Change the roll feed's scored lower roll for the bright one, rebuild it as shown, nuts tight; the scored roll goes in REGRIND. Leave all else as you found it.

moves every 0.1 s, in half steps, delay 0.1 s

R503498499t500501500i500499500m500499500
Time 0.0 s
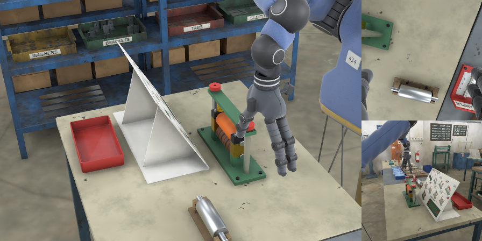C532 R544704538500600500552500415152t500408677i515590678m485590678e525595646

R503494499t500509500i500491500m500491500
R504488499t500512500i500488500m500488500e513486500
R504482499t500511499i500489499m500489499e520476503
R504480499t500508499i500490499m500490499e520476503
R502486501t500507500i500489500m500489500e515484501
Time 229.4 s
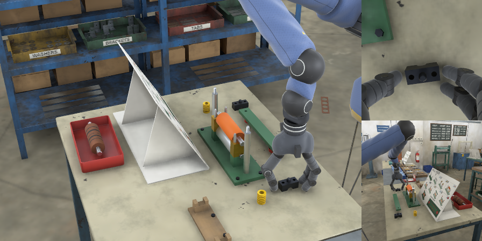C532 R567751562500600500599500512056t500461677i515539678m485539678e529614651

Rt500513500i500488500m500488500
Rt500501500i500501500m500488500
Rt500505498i500496499m500499499
Rt500509497i500492498m500499499
Rt500513496i500488497m500498498
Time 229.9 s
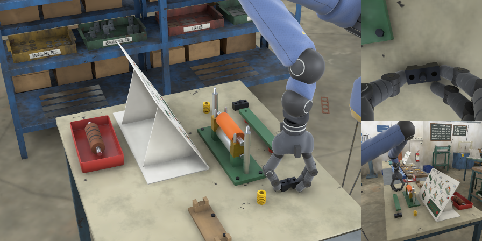C532 R567751562500600500599500512042t500467677i515536679m485527678e529614651

hold
R502486500t500513497i500486497m500496499
R502470500t500512497
R497446505t500511497
R490424510i500484496
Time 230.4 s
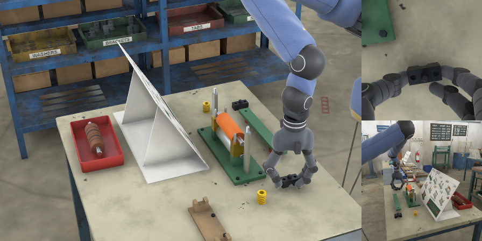C532 R566745562500600500599500512038t500470676i515537679m485523676e530610654

R483408513e520450550
R480404518e523448552
R477404519e523452554
R475406519e523456552
R473406521e524458550
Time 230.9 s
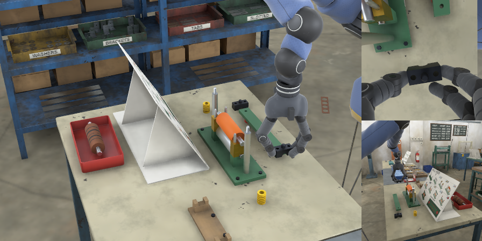C532 R560720567500600500599500512038t500469676i515537679m485523676e536596669

R472410522e524462548
R472430522
R472452522
R463474529
R451486536502500502500
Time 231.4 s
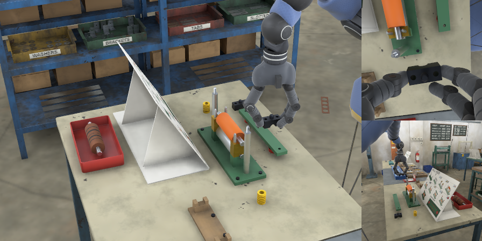C532 R549704575500600500599500512038t500469676i515537679m485523676e540590682

R438492548e495504550
R435496551e494506554
R447508543e491514541
R465524529e486518524
R483542513e481524504
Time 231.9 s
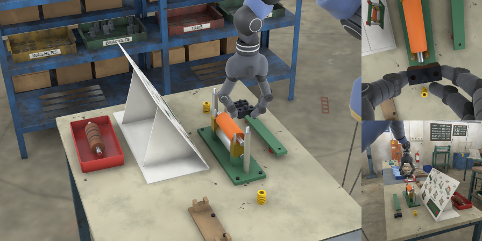C532 R535706586499600500599501512038t500469676i515537679m485523676e538593694

R498552502e477530493
R504546499e479526491
R502530498e484518496
R502512500e492510500
hold
